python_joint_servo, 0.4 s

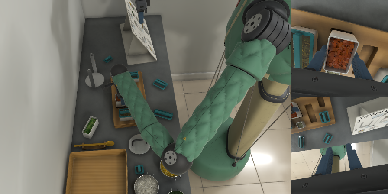R joints 108 32 -111 123 -84 73 -114, 601 -25 1201, 0 0 -100, 37 -93 0, 30. L joints 31 47 -53 111 52 -91 72, 639 254 881, 0 0 -100, 36 -93 0, 54. Torso joints 876. Base. Camera 317 1024 2017, 14 -57 -81, -97 -24 -1
right.servo_j([1.882, 0.562, -1.935, 2.148, -1.459, 1.270, -1.996])
right.gripper.move(0.030)
left.servo_j([0.537, 0.823, -0.923, 1.939, 0.906, -1.597, 1.251])
left.gripper.move(0.054)
torso.move(0.876)
base.move(0.000, 0.000, 0.000)

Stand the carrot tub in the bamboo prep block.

left.servo_j([0.531, 0.822, -0.925, 1.929, 0.899, -1.586, 1.245])
left.gripper.move(0.047)
